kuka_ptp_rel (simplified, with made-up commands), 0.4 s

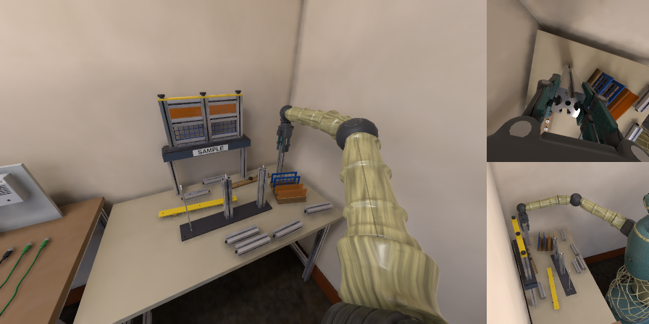R joints 118 54 42 48 118 84 -97, 831 -771 221, 0 0 -100, -99 12 0, 38. Torso joints 555. Base. Head -31 30. Camera 128 -47 678, 74 -44 -50, -51 -86 0

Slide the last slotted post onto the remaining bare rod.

PTP_REL {A1 1.27, A2 0.13, A3 -0.11, A4 0.68, A5 -0.35, A6 0.78, A7 0.48}
GRIP(27.4)
